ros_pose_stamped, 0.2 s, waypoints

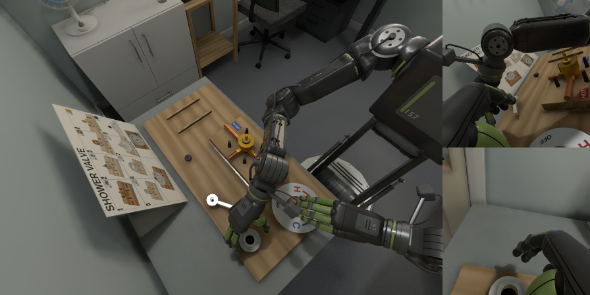R 649 -65 92, 7 45 -89, 99 -16 0, 82, tips 15 -2 124, 24 95 125, 6 96 125, -10 41 66, -21 39 59. L 460 -11 149, 8 -44 -89, -56 72 -41, 96, tips 15 12 123, 21 -106 124, 4 -106 125, -13 -107 122, -28 -104 102. Camera 707 -55 720, -22 -41 -88, -81 58 -7
right_pose: {position: {x: 0.6489, y: -0.0651, z: 0.0917}, orientation: {x: -0.740, y: -0.630, z: -0.178, w: 0.155}}
right_gripper: {position: 0.0818}
right_thumb: {thumb_x: 0.0152, thumb_y: -0.0017, thumb_z: 0.1245}
right_index: {index_x: 0.0239, index_y: 0.0947, index_z: 0.1253}
right_middle: {middle_x: 0.0063, middle_y: 0.0955, middle_z: 0.1253}
right_ring: {ring_x: -0.0096, ring_y: 0.0407, ring_z: 0.0662}
right_little: {little_x: -0.0215, little_y: 0.0394, little_z: 0.0595}
left_pose: {position: {x: 0.4599, y: -0.0109, z: 0.1491}, orientation: {x: 0.295, y: -0.927, z: 0.229, w: 0.029}}
left_gripper: {position: 0.0960}
left_thumb: {thumb_x: 0.0150, thumb_y: 0.0120, thumb_z: 0.1231}
left_index: {index_x: 0.0211, index_y: -0.1057, index_z: 0.1242}
left_middle: {middle_x: 0.0040, middle_y: -0.1062, middle_z: 0.1253}
left_ring: {ring_x: -0.0126, ring_y: -0.1069, ring_z: 0.1215}
left_little: {little_x: -0.0281, little_y: -0.1044, little_z: 0.1022}

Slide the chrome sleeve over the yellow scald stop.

right_pose: {position: {x: 0.6506, y: -0.0637, z: 0.0889}, orientation: {x: -0.741, y: -0.628, z: -0.181, w: 0.154}}
right_gripper: {position: 0.0814}
right_thumb: {thumb_x: 0.0153, thumb_y: -0.0014, thumb_z: 0.1244}
right_index: {index_x: 0.0239, index_y: 0.0949, index_z: 0.1253}
right_middle: {middle_x: 0.0064, middle_y: 0.0960, middle_z: 0.1256}
right_little: {little_x: -0.0215, little_y: 0.0395, little_z: 0.0593}
left_pose: {position: {x: 0.4598, y: -0.0119, z: 0.1492}, orientation: {x: 0.296, y: -0.927, z: 0.229, w: 0.033}}
